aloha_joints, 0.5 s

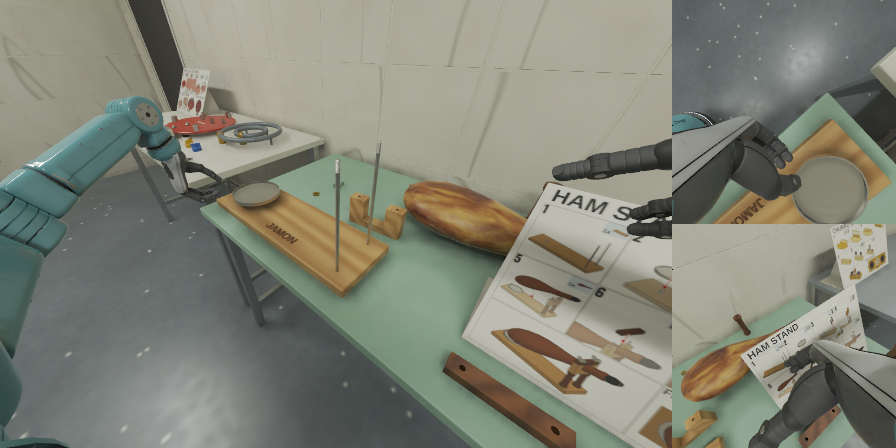R joints 147 39 -87 119 -88 96 -12, 523 -119 318, 50 56 -66, 36 -83 -42, 96, tips 15 -12 123, 21 106 124, 4 106 125. L joints 91 72 -51 63 83 -91 154, 603 593 130, 80 -22 -56, 54 -14 83, 20, tips 15 -29 124, 21 -64 125, 4 -65 126. Torso joints 128. Base. Head 26 37. Camera 232 38 431, 72 35 -60, 43 -90 0
[1.592, 1.253, -0.884, 1.105, 1.452, -1.594, 2.681, 0.21, 0.015, -0.029, 0.124, 0.021, -0.064, 0.125, 0.004, -0.065, 0.126, 2.566, 0.685, -1.514, 2.079, -1.537, 1.679, -0.202, 1.00, 0.015, -0.012, 0.123, 0.021, 0.106, 0.124, 0.004, 0.106, 0.125, 0.128, 0.000, 0.000, 0.000, 0.450, 0.650]

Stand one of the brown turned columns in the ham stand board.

[1.525, 1.350, -0.868, 1.380, 1.487, -1.546, 2.733, 0.41, 0.015, -0.017, 0.124, 0.021, -0.076, 0.125, 0.004, -0.076, 0.126, 2.567, 0.685, -1.514, 2.079, -1.537, 1.679, -0.202, 1.00, 0.015, -0.012, 0.123, 0.021, 0.106, 0.124, 0.004, 0.106, 0.125, 0.128, 0.000, 0.000, 0.000, 0.449, 0.650]
